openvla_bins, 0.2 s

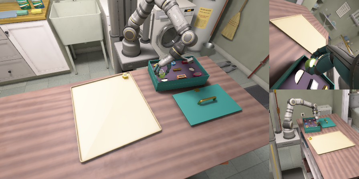R 149 -85 735, -2 65 76, -98 15 -15, 32, tips 13 15 105, 19 57 105, 5 63 105. Base. Camera 1478, 2 -65 -76

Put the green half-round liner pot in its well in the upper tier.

138 132 140 128 129 130 56 128 128 128 128 128 128 128 128 128 128 128 128
